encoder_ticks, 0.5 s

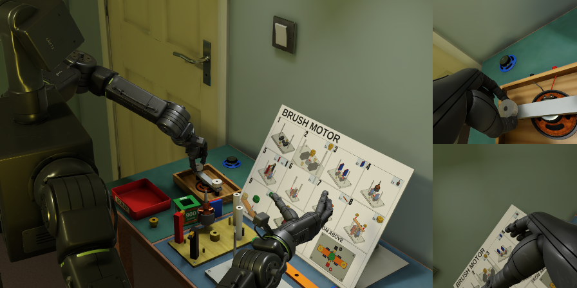R joints -6 52 -2 125 37 -6 111, 505 -220 250, 43 89 16, 90 -43 1, 81, tips 13 -10 103, 18 89 104, 3 90 105, -11 90 102, -24 88 86. L joints 87 60 -109 110 43 -72 98, 526 306 52, -1 -2 -100, -83 -55 2, 10, tips 11 -24 103, 14 -56 105, 6 -36 54, -8 -35 49, -18 -34 44. Torso joints 669. Base. Camera -99 -1059 884, 40 80 -45, 90 -45 0
1984,2639,2022,3467,2469,1975,3314,81,13,-10,103,18,89,104,3,90,105,-11,90,102,-24,88,86,3043,2731,812,3302,2538,1231,3167,10,11,-24,103,14,-56,105,6,-36,54,-8,-35,49,-18,-34,44,669,0,0,2048

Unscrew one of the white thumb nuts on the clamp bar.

1984,2637,2022,3469,2472,1972,3310,81,13,-10,103,18,89,104,3,90,105,-11,90,102,-24,88,86,3253,2458,502,3131,2914,1114,3692,0,16,-39,98,16,-38,99,6,-37,53,-8,-35,47,-18,-35,42,669,0,0,2048
